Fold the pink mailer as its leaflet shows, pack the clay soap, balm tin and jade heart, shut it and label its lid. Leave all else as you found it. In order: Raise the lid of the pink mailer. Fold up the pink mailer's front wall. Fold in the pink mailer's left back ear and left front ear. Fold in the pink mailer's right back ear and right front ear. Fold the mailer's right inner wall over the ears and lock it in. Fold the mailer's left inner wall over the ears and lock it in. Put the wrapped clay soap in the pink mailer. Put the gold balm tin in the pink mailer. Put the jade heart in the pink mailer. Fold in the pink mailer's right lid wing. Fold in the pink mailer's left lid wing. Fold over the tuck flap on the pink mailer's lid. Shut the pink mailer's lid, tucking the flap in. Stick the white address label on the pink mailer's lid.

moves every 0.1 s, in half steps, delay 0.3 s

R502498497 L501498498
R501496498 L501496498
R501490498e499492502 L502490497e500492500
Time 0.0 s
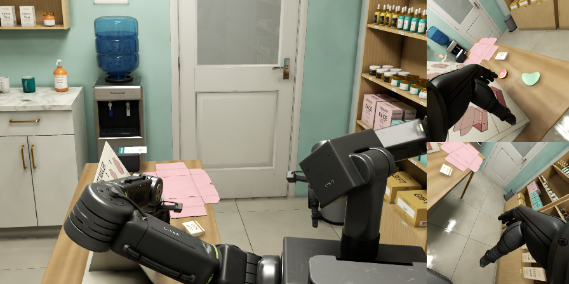C519 R562638513500600500514500599081t513490603i518589604m503590605r489590602l476588586e629574468 L467664530500600500487500401081t513510603i518411604m503410605r489410602l476412586e451601436

R501482498e499482502 L502480497e500482500
R502470497e499470502 L502468497e500470500
R502460497e498458499 L501458498e499460502
R502448497e498450499 L501448498e499452502
R502440497e500446500 L501440498e500448500
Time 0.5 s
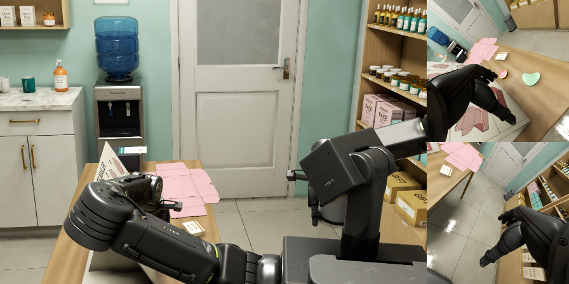C519 R562636513500600500513500599081t513490603i518589604m503590605r489590602l476588586e629571468 L467662530500600499487500401081t513510603i518411604m503410605r489410602l476412586e451599436

R502434497e501444498 L502434497e500446497
R502434497e501444498 L502434497e500446497
R501438498e500444500 L502438497e500446500
R501442498e499446502 L501442498e500446500
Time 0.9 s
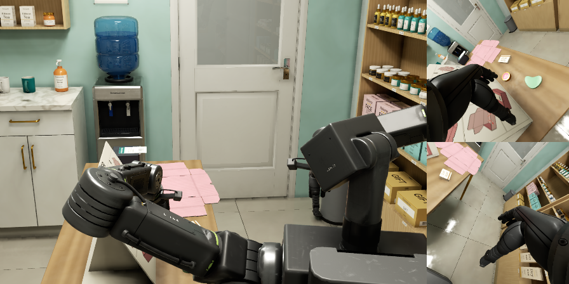C519 R562628513500600500514500599081t513490603i518589604m503590605r489590602l476588586e630563468 L467654530500600499487500401081t513510603i518411604m503410605r489410602l476412586e451591436

R501444498e499446502 L501442498e500446500
R502448497e499446502 L501446498e499446502
R502446497e500444500 L502444497e500446500
R502444497e500444500 L502442497e500446500
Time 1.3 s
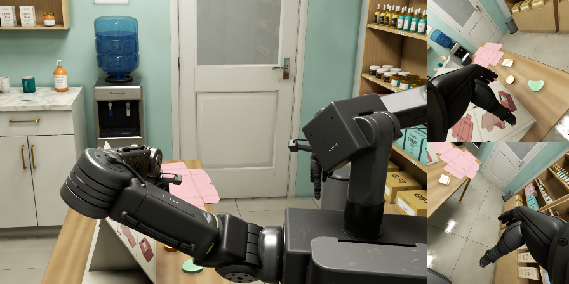C519 R562618513500600500514500599081t513490603i518589604m503590605r489590602l476588586e630554468 L467644530500600500487500401081t513510603i518411604m503410605r489410602l476412586e451582436

R502444497e498444499 L502442497e500446500
R502446497e499446502 L501444498e499446502
R502444497e499446502 L501444498e499446502
R501444498e499446502 L501444498e499446502
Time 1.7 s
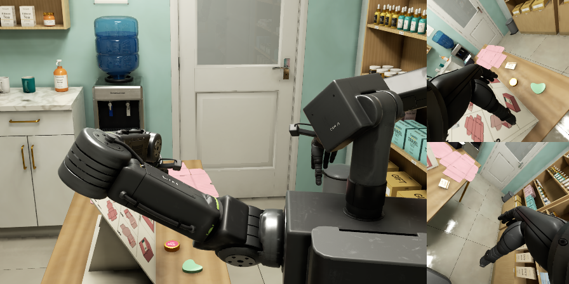C519 R562608513500600500514500599081t513490603i518589604m503590605r489590602l476588586e630545468 L467633530500600499487500401081t513510603i518411604m503410605r489410602l476412586e451573436

R501444498e497446500 L504444498e499446502
R502444497e498446499 L502444497e500446500
R502446497e498446499 L502444497e500448500
R502448497e500446500 L502446497e499448502
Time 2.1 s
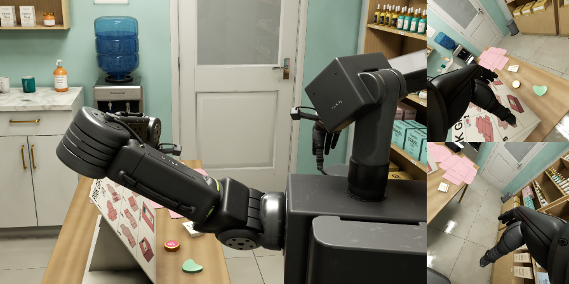C519 R562600513500600500514500599081t513490603i518589604m503590605r489590602l476588586e630536468 L467626530500600499487500401081t513510603i518411604m503410605r489410602l476412586e451564436

R502446497e499446502 L502446497e499448502
R502446497e499446502 L501444498e499446502
R502444497e499446502 L501444498e499446502
R502446497e499446502 L502444497e499446502
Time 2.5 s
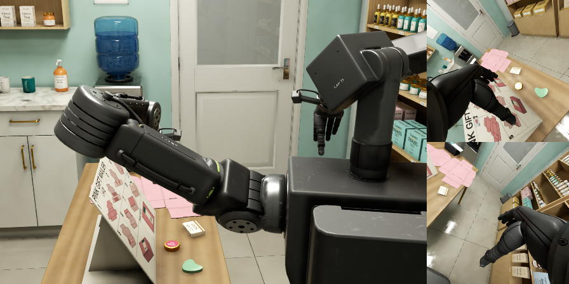C519 R562591513500600500514500599081t513490603i518589604m503590605r489590602l476588586e630527468 L467617530500600499487500401081t513510603i518411604m503410605r489410602l476412586e451555436

R502444497e497444500 L502444497e500446500
R502444497e497444500 L502444497e500446500
R502444497e498444499 L502444497e499446502
R502444497e499444502 L502444497e499446502
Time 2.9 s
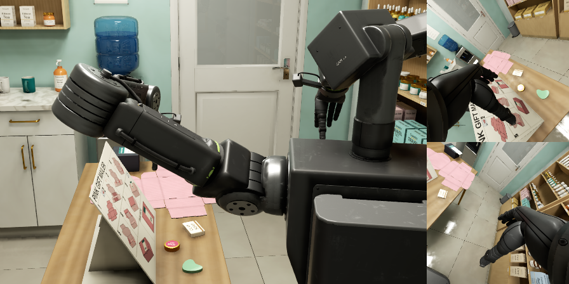C519 R562583513500600500514500599081t513490603i518589604m503590605r489590602l476588586e630518468 L467608530500600499487499401081t513510603i518411604m503410605r489410602l476412586e451546436

R502444497e499444502 L502444497e499444502
R502448497e498444503 L502448497e499444502
R502456497e496446502 L502454497e499444504
R502468497e496458502 L502466497e499458504
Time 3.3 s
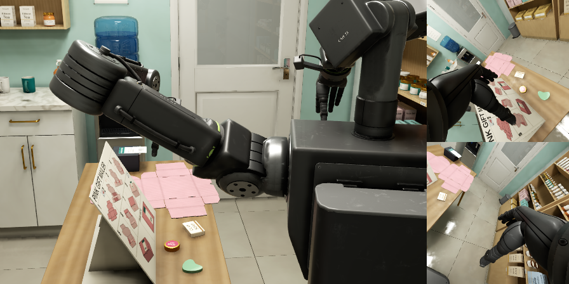C519 R562574513500600500514500599081t513490603i518589604m503590605r489590602l476588586e630509468 L467599530500600499487500401081t513510603i518411604m503410605r489410602l476412586e451537436

R503478500e497472500 L501476498e500472503
Le499488502
hold
R502496497 L504496498
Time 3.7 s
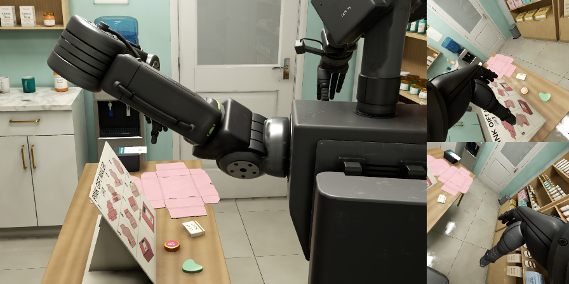C519 R562567513500600500513500599081t513490603i518589604m503590605r489590602l476588586e629502468 L467592530500600499487500401081t513510603i518411604m503410605r489410602l476412586e451529436

hold
hold
hold
hold
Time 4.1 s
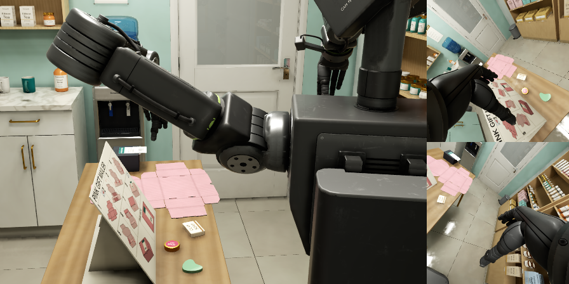C519 R562566513500600500514500599081t513490603i518589604m503590605r489590602l476588586e629501468 L467591530500600499487500401081t513510603i518411604m503410605r489410602l476412586e451529436

B502499502
B507496505
B514493509
B521489514
B527486518
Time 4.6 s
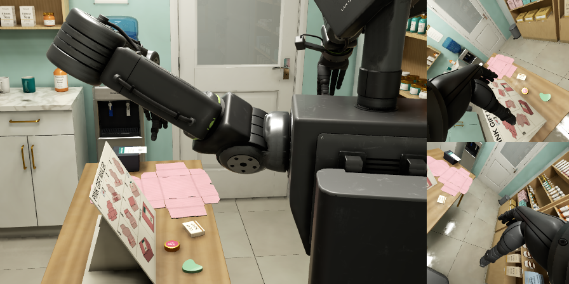C519 R561566513500600500513500599081t513490603i518589604m503590605r489590602l476588586e630501469 L467591530500600500487500401081t513510603i518411604m503410605r489410602l476412586e452529437

B533483522
B539481525
B544478529
B549476532
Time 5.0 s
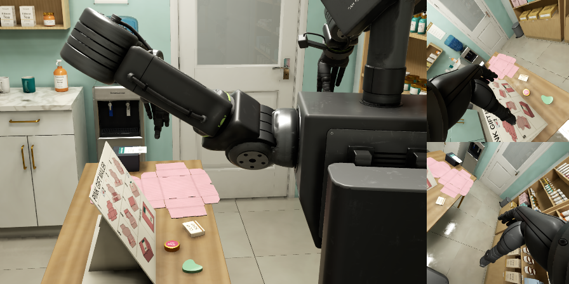C519 R565566523500600500508500600081t513490603i518589604m503590605r489590602l476588586e635501482 L469591535500600500492500400081t513510603i518411604m503410605r489410602l476412586e459528441

B553474535
B557473538
B560471540
B562470541
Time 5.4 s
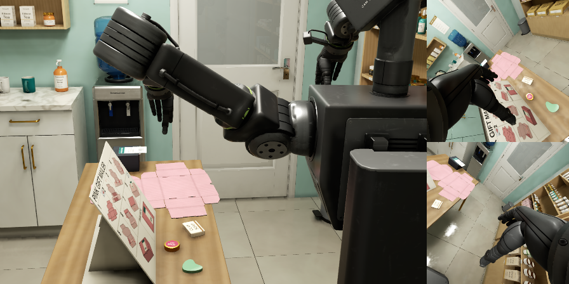C519 R568566542500600500499500600081t513490603i518589604m503590605r489590602l476588586e641501508 L472591545500600500501500400081t513510603i518411604m503410605r489410602l476412586e470529450

B564469542
B565469543
B566469543
B565469543
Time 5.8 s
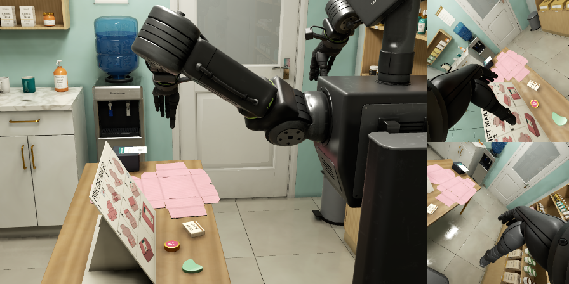C519 R569566566500600500487500599081t513490603i518589604m503590605r489590602l476588586e646501541 L474591558500600500513500401081t513510603i518411604m503410605r489410602l476412586e483529463

B564469543
B562470542
B560471540
B557472537
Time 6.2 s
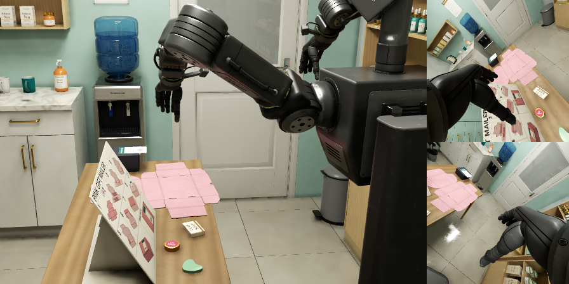C519 R567566592500600500474500597081t513490603i518589604m503590605r489590602l476588586e647501576 L474591571500600500526499403081t513510603i518411604m503410605r489410602l476412586e495529478

B553474535
B549476532
B545478529
B539481526
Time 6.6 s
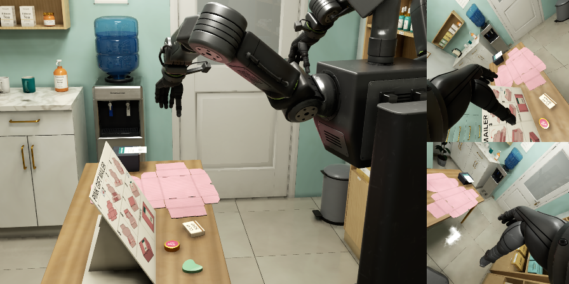C519 R564566614500600500464500593081t513490603i518589604m503590605r489590602l476588586e644501607 L473591583500600500537499407081t513510603i518411604m503410605r489410602l476412586e504529493

B533484523
B527486519
B522489514
B515492510
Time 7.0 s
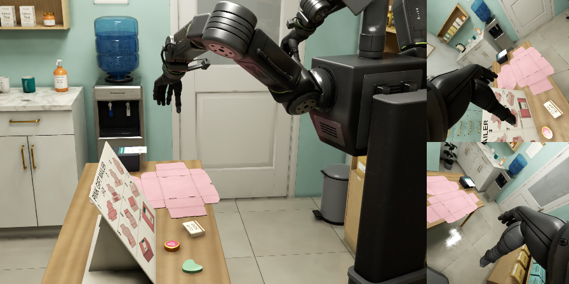C519 R559566629500600500456501590081t513490603i518589604m503590605r489590602l476588586e640501628 L471591591500600500544499410081t513510603i518411604m503410605r489410602l476412586e510529503

L503498497 B508496505
B503498503
B503497506
B506493513
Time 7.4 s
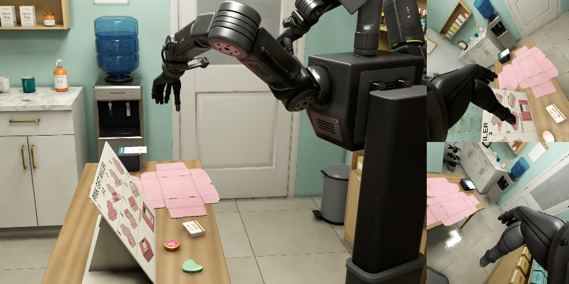C519 R557566635500600500453501589081t513490603i518589604m503590605r489590602l476588586e638501637 L470591595501600500547499412081t513510603i518411604m503410605r489410602l476412586e512529508

B509489521
B513486529
B517482537
B521479544
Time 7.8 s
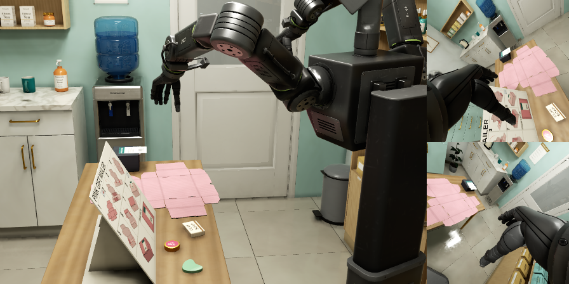C519 R555566635500600500450500587081t513490603i518589604m503590605r489590602l476588586e637501642 L470591591501600500550500413081t513510603i518411604m503410605r489410602l476412586e515529508

B523476550
B526474556
B529471562
B532468567
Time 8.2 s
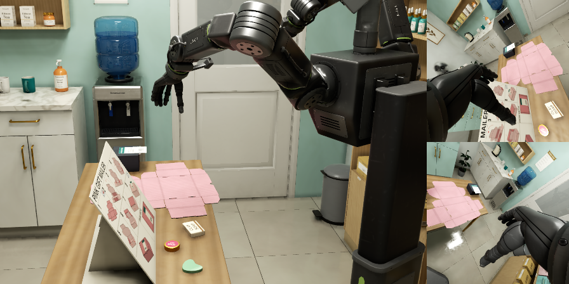C519 R551566640500600500440500580081t513490603i518589604m503590605r489590602l476588586e631501656 L472591586500600500560500420081t513510603i518411604m503410605r489410602l476412586e526529508

B534466572
B537464576
B539463579
B540462582
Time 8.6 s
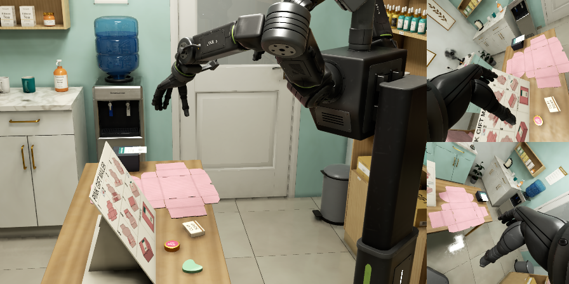C519 R543566645500600500426500567081t513490603i518589604m503590605r489590602l476588586e618501676 L475591577501600500574500433081t513510603i518411604m503410605r489410602l476412586e543529511

B540461585
B541460586
B542460586
B542460586
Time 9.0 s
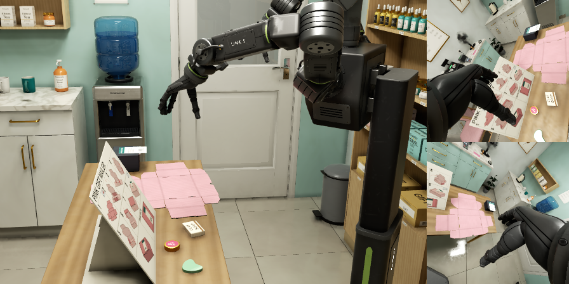C519 R531566650500600500412500547081t513490603i518589604m503590605r489590602l476588586e596501697 L481591567501600500588500453081t513510603i518411604m503410605r489410602l476412586e564529519

B541461586
B540461585
B540462582
B538463579
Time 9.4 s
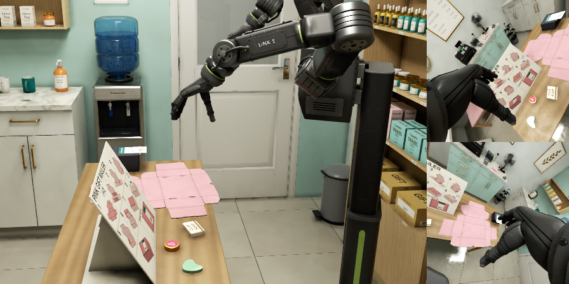C519 R518566651500600500403500523081t513490603i518589604m503590605r489590602l476588586e569501713 L491591559500600500597500477081t513510603i518411604m503410605r489410602l476412586e582529533

B536465575
B534467571
B532469567
B529471562
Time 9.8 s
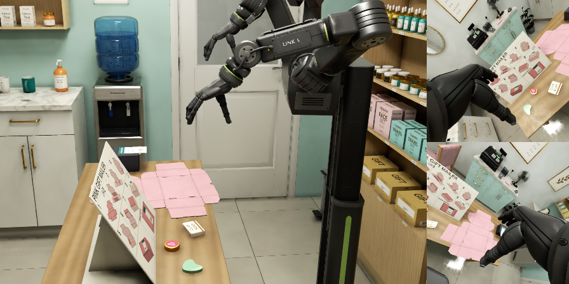C519 R504566649500600500400500498081t513490603i518589604m503590605r489590602l476588586e541501722 L502591553500600500600500503081t513510603i518411604m503410605r489410602l476412586e596529549

B526473556
B523476549
B520480542
B516483535
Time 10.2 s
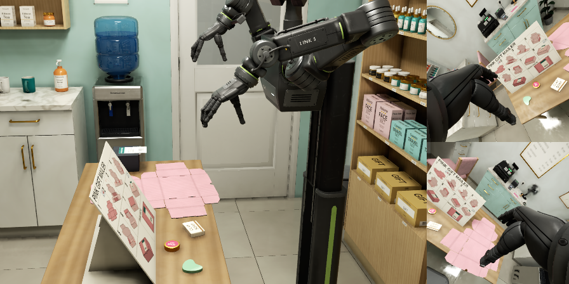C519 R496566645500600500402500482081t513490603i518589604m503590605r489590602l476588586e518501723 L509591550500600500598500518081t513510603i518411604m503410605r489410602l476412586e604529564

B513486529
B509490521
B506494513
hold
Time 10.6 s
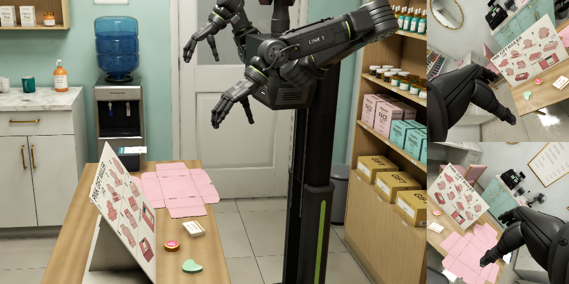C519 R491566643500600500404500471081t513490603i518589604m503590605r489590602l476588586e505501723 L515591549500600500596500529081t513510603i518411604m503410605r489410602l476412586e607529574

hold
hold
E492502
E468507
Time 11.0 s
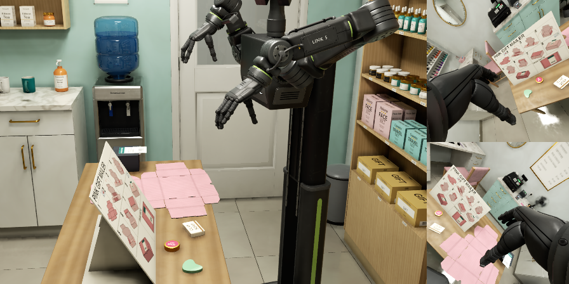C519 R491566642500600500405500469081t513490603i518589604m503590605r489590602l476588586e502501722 L516591549500600500595500531081t513510603i518411604m503410605r489410602l476412586e608529576

E435515
E402523
E380528
E375530
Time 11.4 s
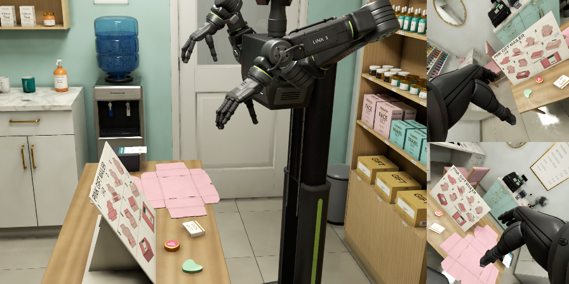C519 R491566642500600500405500469081t513490603i518589604m503590605r489590602l476588586e502501722 L516591549500600501595500531081t513510603i518411604m503410605r489410602l476412586e608529576

E388526
E418519
hold
hold
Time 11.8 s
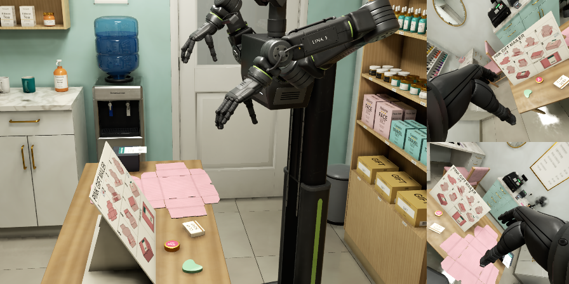C519 R491566642500600500405500469081t513490603i518589604m503590605r489590602l476588586e502501722 L516591549500600501595500531081t513510603i518411604m503410605r489410602l476412586e608529576

hold
hold
hold
hold
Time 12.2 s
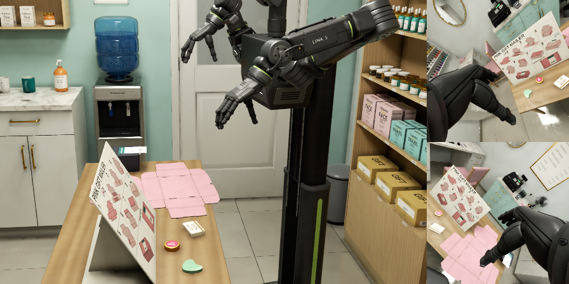C519 R491566642500600500405500469081t513490603i518589604m503590605r489590602l476588586e502501722 L516591549500600500595500531081t513510603i518411604m503410605r489410602l476412586e608529576

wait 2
Lr500506501l500501500
Li501500500m501500500r500528499l501515506
Li502500500m502500500r501552479l504541500
Lr502548457l506553479
Lr500528459l504538462
Lr500505475l501515465
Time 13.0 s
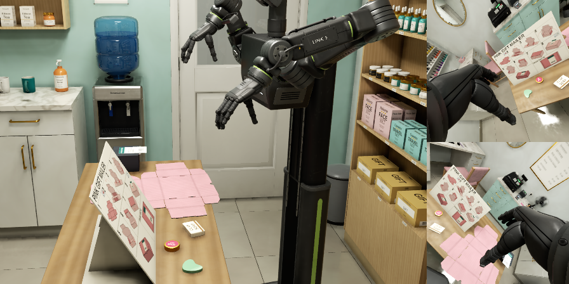C519 R491566642500600500405500469081t513490603i518589604m503590605r489590602l476588586e502501722 L516591549500600500595500531081t513510603i518411604m504410605r490428603l477421589e608529576

Lr501500493l500500483
Ll500500494
Lr501500498l501500498
Ri499500500m500490501r500495501l500499500 Lr500500497l501500498
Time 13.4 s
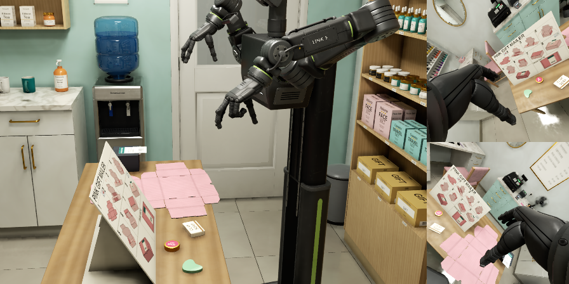C519 R491566642500600500405500469081t513490603i518589604m503590605r489590602l476588586e502501722 L516591549500600500595500531081t513511603i520411604m505410605r491466559l481468554e608529576

Ri497500500m500463490r500472498l501485506
Ri496500500m501450470r501448478l504459500
Ri496500500m502462461r502453460l506447479
Rm502482470r501473458l504462462
Rr501493476l501485465
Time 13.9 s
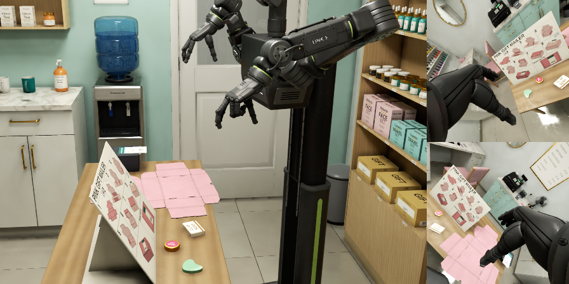C519 R491566642500600500405500469075t513490603i516589604m503565602r490572603l477579589e502501722 L516591549500600500595500531081t513511603i520411604m505410605r491466556l482467550e608529576

Rm500498494r501499490l500500483
Rm500500496r500500496l501500494
Rr500500497l501500497
R503500499497500497500
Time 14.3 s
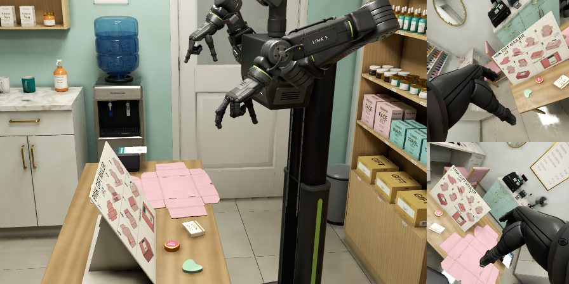C519 R491566642500600500405500469060t513490603i513588604m505537566r492534559l481532554e502501722 L516591549500600500595500531081t513511603i520411604m505410605r491466556l482467550e608529576

R502504492492500491500
R504508482485502482500
R504510470477504474500e454526500
R503512459468506462500e437536501
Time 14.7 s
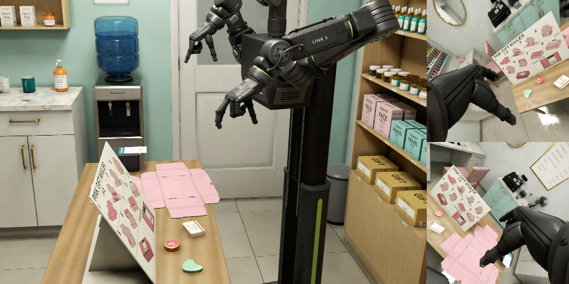C519 R491566641501600500405501469060t513489603i513588604m505537563r492533556l482533550e501501722 L516591549500600500595500531081t513511603i520411604m505410605r491466556l482467550e608529576

R501514450461510452500e424548501
R498514442455514443500e415560504
R491510436450520433500e408576506
R482508433445526423500e402592510
